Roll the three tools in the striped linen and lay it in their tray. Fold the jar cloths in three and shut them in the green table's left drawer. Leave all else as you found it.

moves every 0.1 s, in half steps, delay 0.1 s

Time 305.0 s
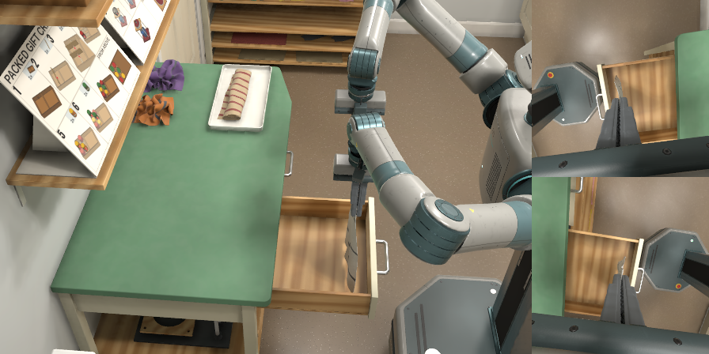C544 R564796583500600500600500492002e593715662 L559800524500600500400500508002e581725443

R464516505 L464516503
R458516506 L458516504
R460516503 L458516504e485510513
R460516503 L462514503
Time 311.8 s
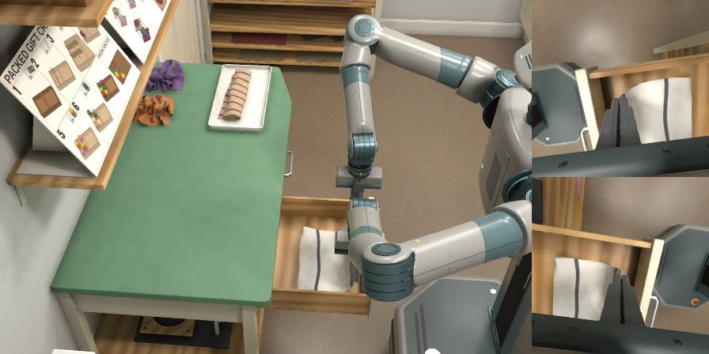C544 R568862582500600500600500492002e573751655 L563866524500600499400500508002e565761448

R474506504 L474506502
R466508503 L466506503
R460510503 L460508503e495504508
R458512504 L456510504e493504513
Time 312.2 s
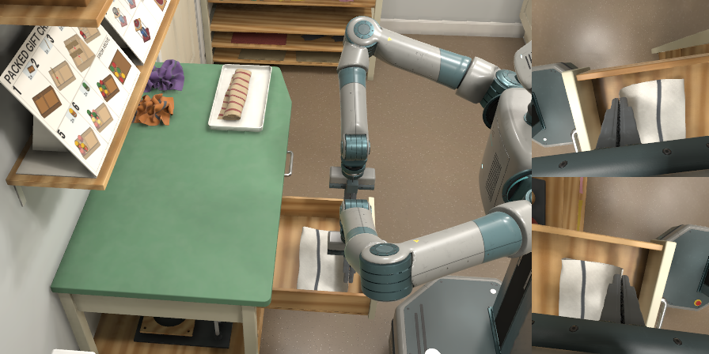C544 R562863583500600500600500492002e573753655 L557868524501600500400501508002e564762449

R456512506 L454512504
R456514506 L456512506500500500500
R456516506500500498500 L456514506500500498500
R458518504 L458514504
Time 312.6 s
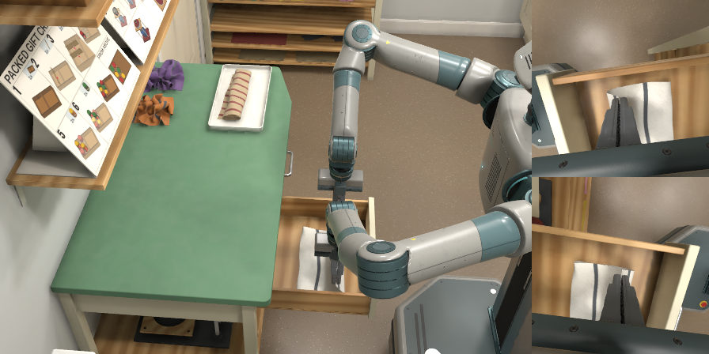C544 R554866584501600500600499492002e572755655 L549870525501600500400501508002e563763451

R460520503500500496500 L460516503500500496500
R462522503499500494500e491526489 L462518503500500496500
R462522503499500494500e491528487 L464518503499500494500
R462524505499500494500e491532487 L466520503499500494500
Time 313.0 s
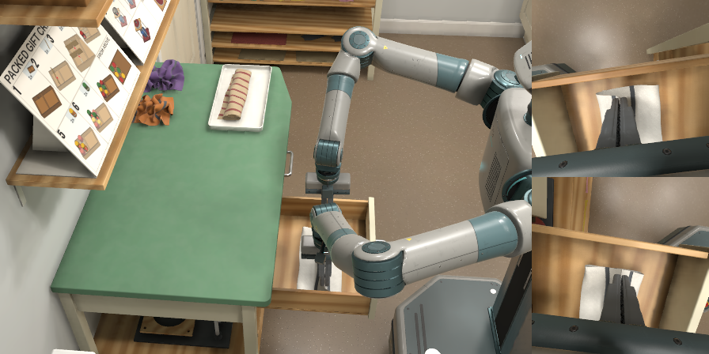C544 R546870584504600500600496492002e571760654 L541874526504600499400504508002e561766454

R462524505499502494500e491534485 L466520503499500492500
R462524503497502494500 L464518503499500494500
R464524503497500494500 L466518503499500494500
R468522503499500494500 L470518503499500494500
